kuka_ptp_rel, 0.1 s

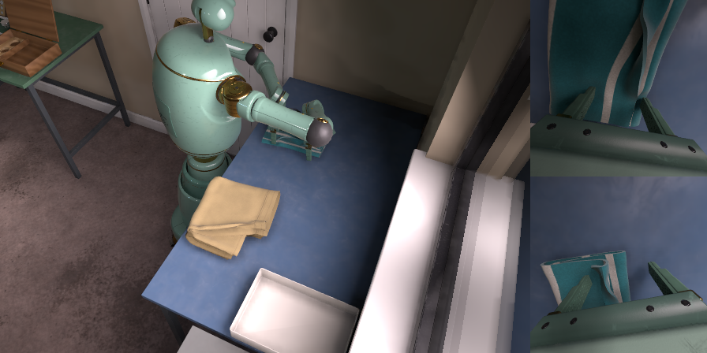R joints 105 66 -126 126 -134 78 -86, 374 -315 32, 5 -7 -100, -77 -64 1, 100. L joints 74 -16 -97 87 100 -107 89, 291 -157 22, 0 -1 -100, -77 -64 0, 80. Torso joints 298. Base. Camera -404 -1280 1338, 31 55 -77, 87 -49 0

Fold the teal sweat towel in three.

R: PTP_REL {A1 0.00, A2 -0.18, A3 0.11, A4 -0.05, A5 0.09, A6 0.06, A7 0.07}
L: PTP_REL {A1 0.10, A2 0.04, A3 0.01, A4 0.17, A5 0.11, A6 -0.05, A7 0.14}
L: GRIP(79.7)
